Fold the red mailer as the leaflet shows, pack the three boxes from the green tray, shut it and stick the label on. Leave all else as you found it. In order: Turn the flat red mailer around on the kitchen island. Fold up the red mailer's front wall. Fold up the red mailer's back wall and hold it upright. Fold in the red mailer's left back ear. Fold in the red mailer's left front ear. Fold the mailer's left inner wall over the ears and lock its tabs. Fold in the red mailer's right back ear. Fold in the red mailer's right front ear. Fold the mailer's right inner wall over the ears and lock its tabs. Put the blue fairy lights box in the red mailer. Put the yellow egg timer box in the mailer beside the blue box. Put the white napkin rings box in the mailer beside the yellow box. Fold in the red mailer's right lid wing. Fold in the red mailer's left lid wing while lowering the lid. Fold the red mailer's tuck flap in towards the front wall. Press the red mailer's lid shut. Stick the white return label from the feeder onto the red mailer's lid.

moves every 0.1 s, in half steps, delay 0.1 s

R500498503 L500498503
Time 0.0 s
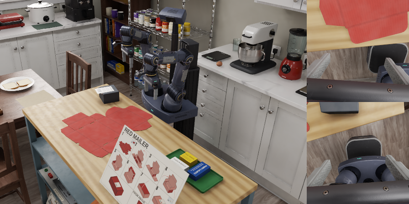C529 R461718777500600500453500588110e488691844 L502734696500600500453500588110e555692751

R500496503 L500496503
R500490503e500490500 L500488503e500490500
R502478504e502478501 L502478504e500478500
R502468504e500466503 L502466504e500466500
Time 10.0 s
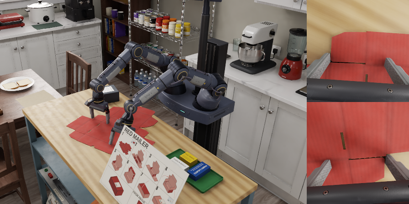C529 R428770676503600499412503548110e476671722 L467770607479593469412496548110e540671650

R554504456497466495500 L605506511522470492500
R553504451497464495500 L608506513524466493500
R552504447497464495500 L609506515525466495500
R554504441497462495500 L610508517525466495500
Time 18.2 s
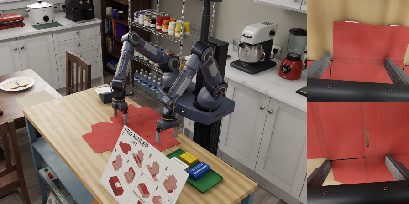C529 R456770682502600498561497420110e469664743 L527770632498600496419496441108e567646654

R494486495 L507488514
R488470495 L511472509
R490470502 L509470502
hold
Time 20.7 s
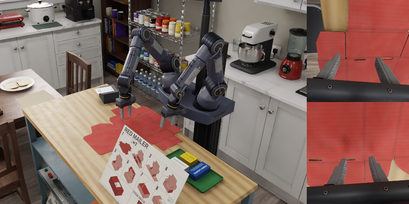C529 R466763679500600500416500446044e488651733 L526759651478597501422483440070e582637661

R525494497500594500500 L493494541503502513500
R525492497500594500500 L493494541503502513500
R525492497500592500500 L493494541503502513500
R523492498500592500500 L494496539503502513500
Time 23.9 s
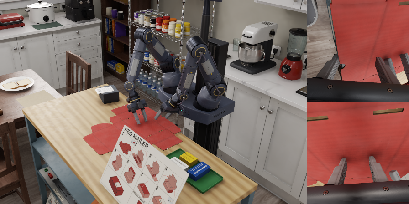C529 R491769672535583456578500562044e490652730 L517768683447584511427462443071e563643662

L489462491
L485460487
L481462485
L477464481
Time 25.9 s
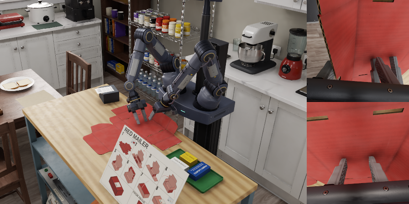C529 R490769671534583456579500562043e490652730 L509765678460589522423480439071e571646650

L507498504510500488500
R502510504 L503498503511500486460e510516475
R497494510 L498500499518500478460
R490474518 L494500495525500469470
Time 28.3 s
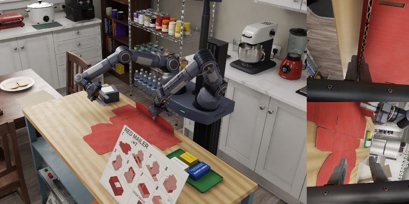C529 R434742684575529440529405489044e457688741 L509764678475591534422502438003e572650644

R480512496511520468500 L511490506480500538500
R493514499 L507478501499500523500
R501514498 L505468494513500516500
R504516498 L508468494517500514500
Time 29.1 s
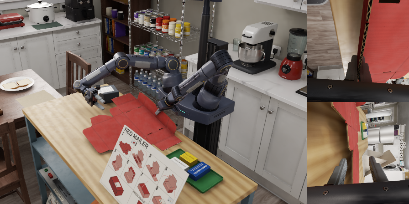C529 R431748683573522435514402483044e454697742 L512755676451578538425483437003e593653634

L500498503
hold
hold
hold
R521510486501502496500
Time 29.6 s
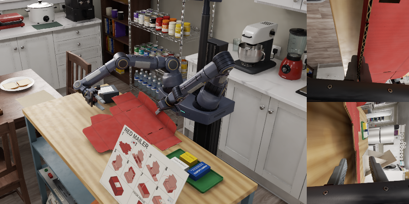C529 R431748684573522435514403483044e454697742 L512755677450578538425483436003e593653634

R540522470501502493500
R551524459
R551518459500500497500
R551512459e518486466
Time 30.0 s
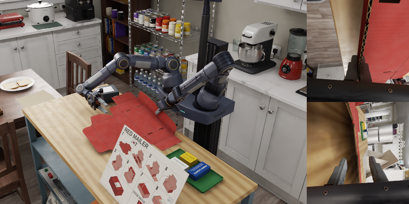C529 R439752678573519435510402482044e456695738 L512755677450578538425483437003e593653634

R551512457
R551512457
R546510463
R532504474
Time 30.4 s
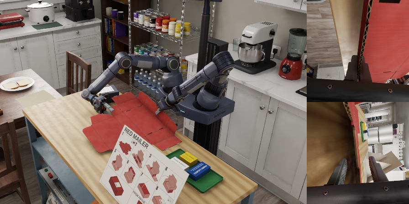C529 R449755669573519435509402482044e460692732 L512755677450578538425483437003e593653634

hold
hold
hold
hold
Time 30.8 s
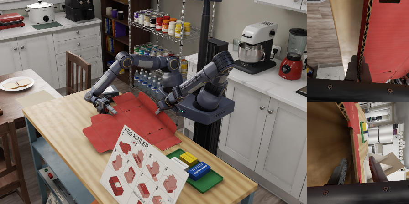C529 R451756666573519435510402482044e460692731 L512755676450578538425483436003e593653634

R502500501500500500460
R502500501500500500460
R502498501500500500460
hold
R502498501500500500463
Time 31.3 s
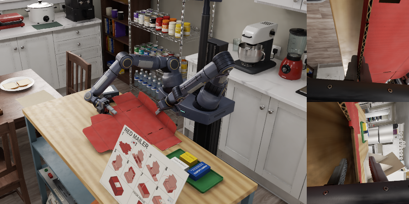C529 R451756666573519435510402482030e460692731 L512755676450578538425483436003e593653634

hold
hold
hold
hold
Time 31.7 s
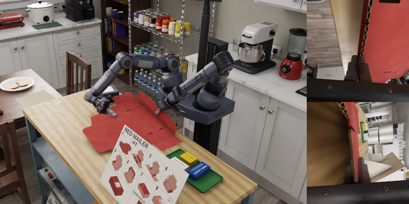C529 R451756666573519435510402482003e460692731 L512755677450578538425483436003e593653634

R502496501497500503500
R503494500494500508500
R504486501486496517500
R506482499478494526500
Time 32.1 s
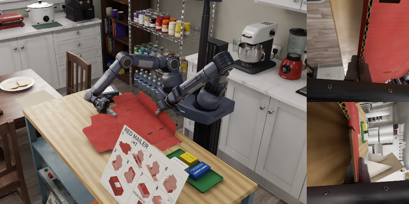C529 R451755666573520435513402485003e461690731 L512755677450578538425483437003e593653634

R505478497468490536500 L499502502500498500500
R507480495458484545500 L494506501498496499500
R508488494444480555500 L487514503495492496500
R509494495433478559500 L483520505491490495500
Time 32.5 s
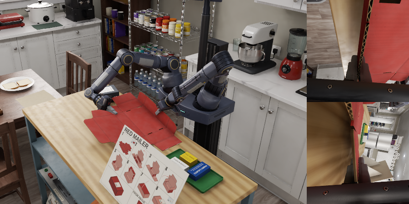C529 R452751665572524435539409510003e462686732 L511756676451579536425483436003e589652636

R511504499429478558500e499504502 L479524504487488494500
R510512503428478557500e495512503 L477526502487488494500
R512518507430480554500 L477526502489488494500
R514520511433484551500 L479524501489488494500
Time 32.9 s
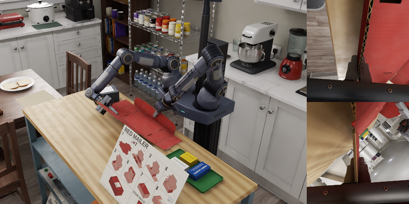C529 R454752665573522435565448555003e460687734 L508762677454585524429481432003e574647647

R514518514443488544500 L486518501491490498500
R514514517454492540500 L489512501493494499500
R513506513470496530500
R511502509481498520500
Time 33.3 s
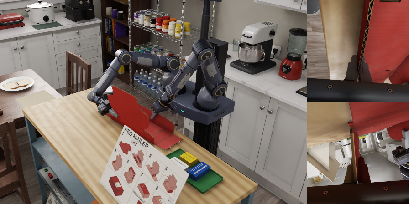C529 R456755667571518432570493571003e458687738 L505764677455587517432479430003e568645654

R506502505491498511500 L498508499
L498508499500498500500
hold
hold
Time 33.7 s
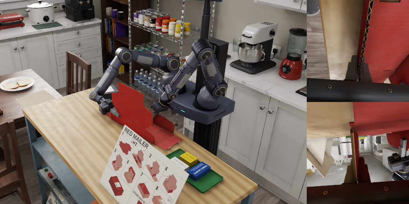C529 R457755668571518432569501572003e458686738 L505764677455588517432479429003e568645654

L501504498500498500510
L505494497500498500509
L523460488497500500500
L540422476493508502500
L541412459478530511500e626464505
L523428447462552518500e604486492
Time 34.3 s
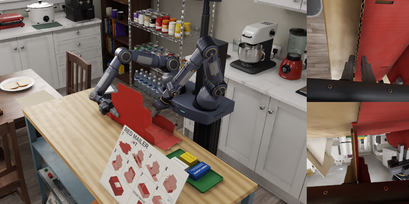C529 R457755668571518432569501572003e458686739 L509754674454587516430475434012e584639656

L509446435449564521500e581500483
L506460430448568522500e567508475
L511482421449566521500
L518502414454562519500
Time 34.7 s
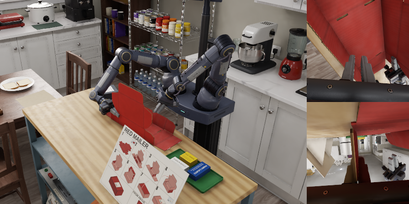C529 R457755668571518432569501572003e458686739 L511744660446584509416448483012e599640651

L523516405455562520500e553544438
L526522402458558520500e558554436
L528526399455560520500e568570429
L531528396452562520500
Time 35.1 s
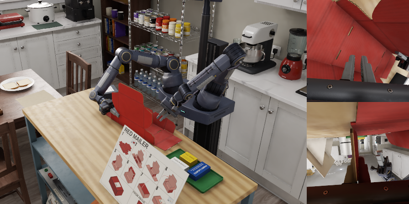C529 R457755668571518432569501572003e458686739 L515747641439578509428440535012e612651638

L521532393455558520500
L504538394463546516500
L479546403476530511500
L454552414489514504500
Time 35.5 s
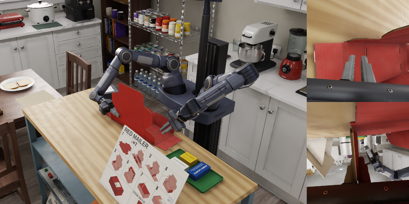C529 R457755668571518432569501572003e458686739 L518755619432573512457448573012e623673623

L434550451
L427534510
L446516557
L489504574
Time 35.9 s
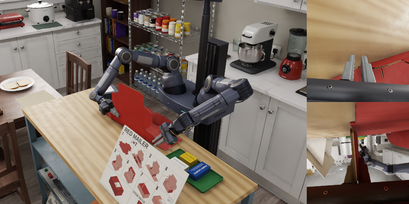C529 R457755668571518432569501572003e458686739 L504764613432572513460449576012e610680617

L521500582
L524500587
R511502493500498500500 L511500584
L494500583
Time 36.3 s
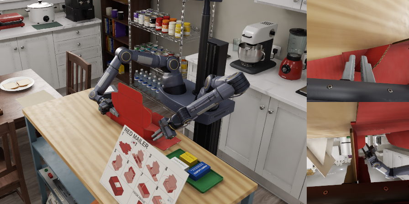C529 R456755669570519431570502572003e458686739 L508764628432572512460449576011e608671621

L472500572
L452498562
R502502501 L439498540
L427498520
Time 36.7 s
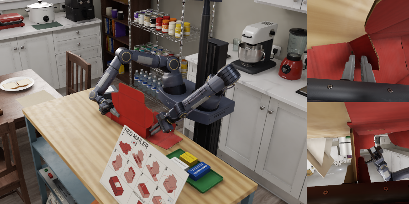C529 R457755668571519432569502573003e458686738 L501764641432572512460449576011e591664625

L436498502
L463498498
L487498497
hold
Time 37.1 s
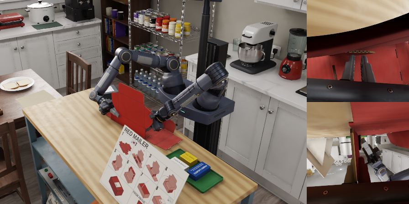C529 R457755668571519432569502572003e458686739 L490764642432573512460449576012e583665626

L507472504
L517424511
L545404521504500495500
L582424529512500489500
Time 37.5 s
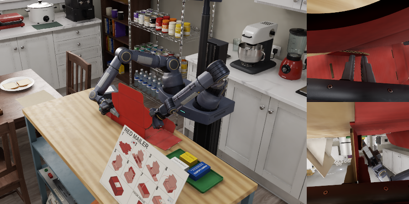C529 R457755668571519432569502572003e458686739 L492755643432573512460449576012e591657631

L613456533520500482500
L627478534523500478500
L633488536526500475500e603488532
L630494540525502476500
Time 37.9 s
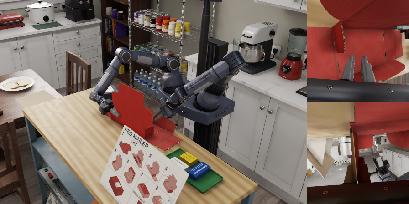C529 R457755668571519432569502572003e458686739 L515746650442579522452446569012e613651638

L625512540520502482500
L613540538510502490500
L576570524505500497500
L523596503
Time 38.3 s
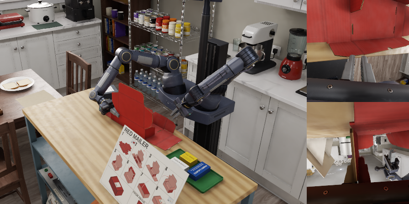C529 R457755668571519432569502572003e458686738 L539751657450581531447444563012e626651643

L480588481
L457550465
L447506457
L439484463
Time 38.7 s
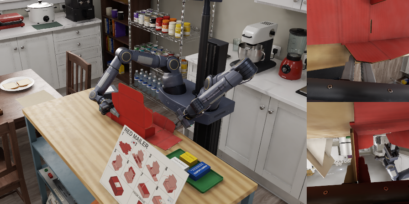C529 R457755668571519432569502572003e458686739 L534765652450581532447443563012e617661630

L433478481
L430478500
L434484521
L439490540
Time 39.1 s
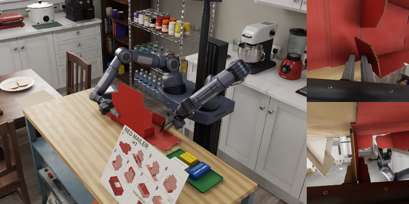C529 R457755668570518431570502572003e458686739 L521761649451581532446443563011e606660628

L454500556
L471508570
L487510557
L497506532
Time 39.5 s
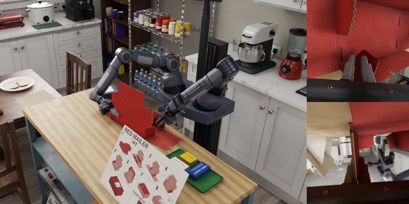C529 R457755668571518432569502572003e458686738 L512762660451581531446444563012e594658630

L501502508
hold
hold
R502502501498500499500 L499444489500500500540
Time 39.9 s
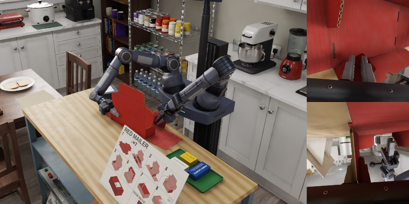C529 R457755668571519432569502572002e458686739 L512763662451581531446443563012e593658630

R500500503 L502398476504494498540
R500498503497502497500 L522404467521464494540
R500496503497502497500 L545448464540432486540e575474535
R500494503497500497500 L559482466551414482540e566482530
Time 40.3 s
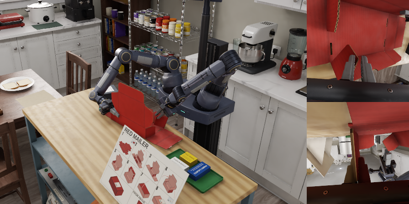C529 R457755668571517431569502572003e458687739 L514747657448580530436440548015e607650638

R500494503497500497500 L562498468554408482540e553482533
R500494503495500496500 L560504471554410482540e542482537
R497494503495500496500 L562506468554410482540
R497494503495500496500 L572506456552422483540
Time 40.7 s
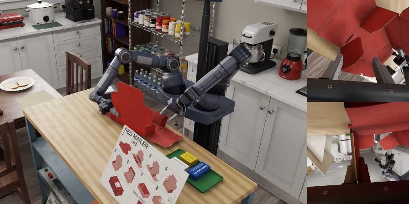C529 R457754669571514431569501572003e458688739 L526747650441577524419446475073e617646646

R500494503495500496500 L584510442550438484530
R500494503495500496500 L592514423544466490500
R499494502 L590524416538492492500
R499494502495500496500 L579556422542502480500
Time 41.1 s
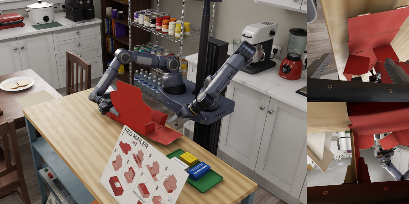C529 R456753669572511431569501572002e457689740 L543749637439574528432469433110e623647647

R502494501 L554588446545504464500
L520586482533504470500
L490558512
L472524531501502496500
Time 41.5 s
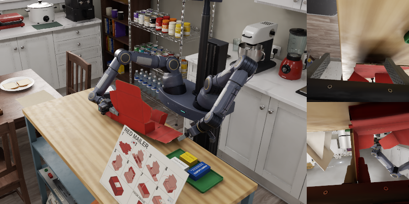C529 R456753669572510431569501572002e457689740 L552763628452574547429498430110e619659632

L467500535
R500502503499500502500 L473472527495500496500e490478515
R503504500502500504500 L481450520491500498500
R507508498503500505500 L482436519479500506500
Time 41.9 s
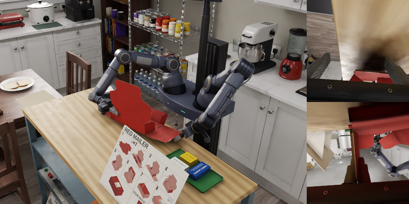C529 R456753669572510431569501572003e457689740 L546762634454576547428500430110e617656634

R507508498505500507500 L480438525469500513500
R505512497506500508500 L472448534460498517500
R504510498507502511500 L463462542459496515500
R503508500 L455482549465490518500
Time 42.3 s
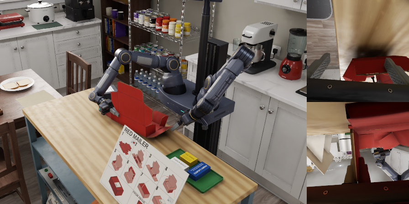C529 R457755668572515432569501573003e458687739 L541751639447580529430478432110e618644648

L450494555472482521500
L453502554479474519500
L451502553483470512500
L448500551488464505500
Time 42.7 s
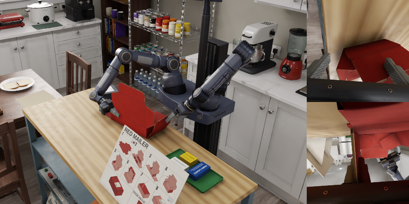C529 R457755668571517432569502572003e458687739 L531750650435576505444457429110e619646646

L448498545492462501500
L457500521494482495500
L462502500498506490500
L466502485500522487500
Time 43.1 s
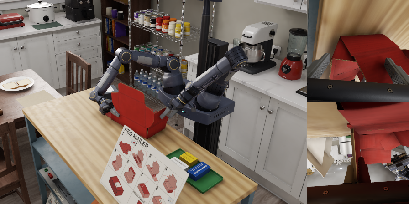C529 R457755668571517432569501572003e458687739 L521751657437577489457454423110e605647641

R500502503500500503500 L469502485500524487500
L478502489499518486500e453470539
R502502501 L487502497499514489500e461478532
L487500500498510493500e472490518
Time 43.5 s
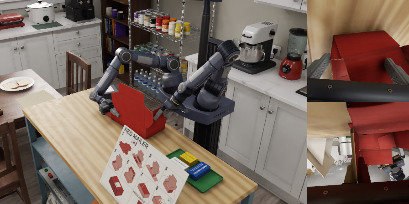C529 R457755668571518432569501572003e458686739 L516751654444583497442459429110e597641649

L487500497498510493500e487506494
L490502500498510490500e496518473
L493504502499510489500e499522466
L490504502500510490500
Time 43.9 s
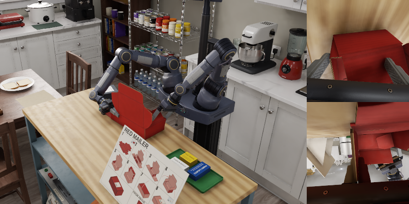C529 R457755668570518431570501572003e458686739 L514752653449586499436462434110e595643646

L490502502500510490500
L494502501499508494500
L499500502
hold
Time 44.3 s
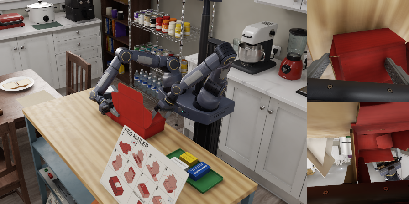C529 R457755668570518431570502572003e458686739 L512752653454589502430465437110e595645643

hold
L502502501497502500474
L502502501494502501500
L502504504494502501500
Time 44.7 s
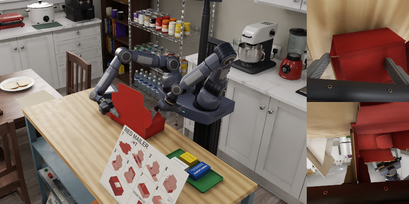C529 R457755668570518431570502572003e458686739 L512752653454589500430464438110e595645644

L500504503494504498500
L499510502495514483500
L495514503498520467500
L495516503492512452500
